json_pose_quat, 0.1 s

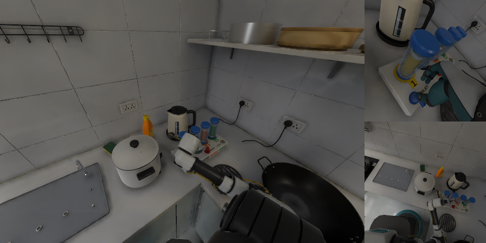R 366 -447 899, 8 4 -100, 28 -96 -2, 30, tips 15 24 125, 24 68 125, 6 68 125, -10 41 66, -21 39 59. Base. Head -45 34. Camera 71 -68 1466, 57 -59 -58, -71 -71 2
{"arm": {"position": [0.366, -0.447, 0.899], "rotation": [0.014, -0.989, -0.143, -0.042], "gripper": 0.030, "thumb": [0.015, 0.024, 0.125], "index": [0.024, 0.068, 0.125], "middle": [0.006, 0.068, 0.125], "ring": [-0.010, 0.041, 0.066], "little": [-0.021, 0.039, 0.059]}, "base": [0.000, 0.000, 0.000], "head": [-0.787, 0.591]}

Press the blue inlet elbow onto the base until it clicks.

{"arm": {"position": [0.365, -0.446, 0.901], "rotation": [0.007, -0.989, -0.142, -0.044], "thumb": [0.017, 0.023, 0.126], "ring": [-0.010, 0.041, 0.065]}, "head": [-0.786, 0.592]}
